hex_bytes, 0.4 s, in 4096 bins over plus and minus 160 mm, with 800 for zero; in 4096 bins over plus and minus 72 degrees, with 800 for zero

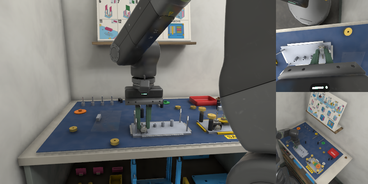R 16 236 500, 0 100 0, -100 0 -9, 19. Base. Camera 1074, 0 25 97, 100 0 0

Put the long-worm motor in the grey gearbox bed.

81B80282B800800800FFF800800800
